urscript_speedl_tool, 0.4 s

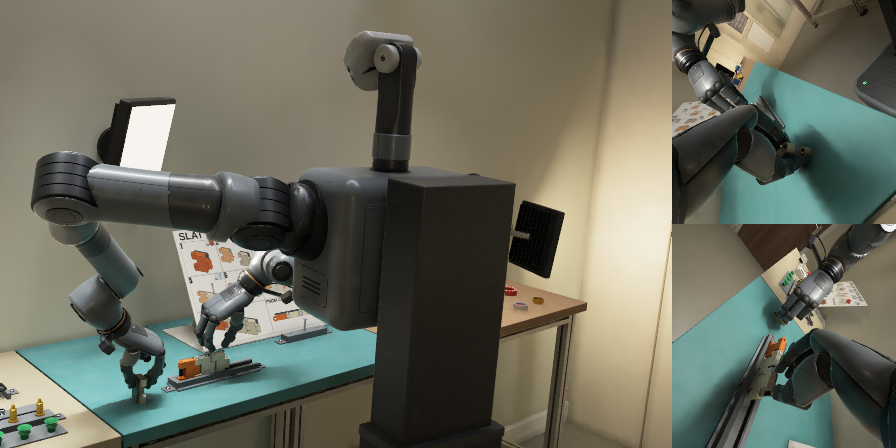R -221 586 1614, -18 95 26, -82 0 -57, 19, tips 17 29 124, 25 63 124, 6 65 125, -13 40 66. L -353 623 1475, -17 95 26, -85 0 -53, 13, tips 17 -31 123, 25 -60 125, 6 -61 125, -13 -42 57. Camera 1504, 1 19 98, 100 -6 0

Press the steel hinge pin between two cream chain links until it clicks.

speedl(in_tool([0.002, 0.001, 0.005, 0.00, 0.00, 0.00]), a=5) # right
rq_move(196) # right
set_thumb([0.000, 0.000, 0.000]) # right
set_index([0.000, 0.003, 0.002]) # right
set_middle([0.000, 0.000, 0.000]) # right
set_ring([0.000, 0.000, 0.000]) # right
speedl(in_tool([0.000, 0.000, 0.000, 0.00, 0.00, 0.00]), a=5) # left
rq_move(255) # left
set_thumb([0.000, 0.000, 0.000]) # left
set_index([0.000, 0.000, 0.000]) # left
set_middle([0.000, 0.000, 0.000]) # left
set_ring([0.000, 0.000, 0.000]) # left
